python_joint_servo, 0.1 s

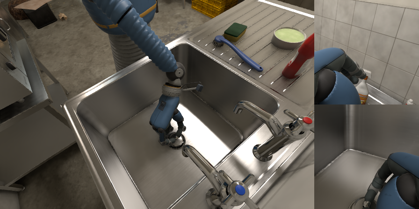R joints 82 0 26 47 82 55 -18, 880 -280 27, 40 3 -92, 8 -100 1, 4, tips 31 52 176, 33 93 178, 11 72 101, -18 69 90. L joints 159 49 38 135 55 63 -28, 666 272 675, 62 -39 -68, -64 -75 -17, 154, tips 26 17 196, 37 -167 198, 7 -168 200, -22 -169 194. Torso joints 286. Camera 1109 -457 743, -51 26 -82, 59 80 -11
right.servo_j([1.425, -0.005, 0.449, 0.816, 1.436, 0.953, -0.307])
right.gripper.move(0.004)
right.move_thumb(0.031, 0.052, 0.176)
right.move_index(0.033, 0.093, 0.178)
right.move_middle(0.011, 0.072, 0.101)
right.move_ring(-0.018, 0.069, 0.090)
left.servo_j([2.779, 0.855, 0.655, 2.359, 0.952, 1.107, -0.481])
left.gripper.move(0.154)
left.move_thumb(0.026, 0.017, 0.196)
left.move_index(0.037, -0.167, 0.198)
left.move_middle(0.007, -0.168, 0.200)
left.move_ring(-0.022, -0.169, 0.194)
torso.move(0.286)

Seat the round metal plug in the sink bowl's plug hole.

right.move_thumb(0.031, 0.051, 0.176)
right.move_index(0.033, 0.094, 0.178)
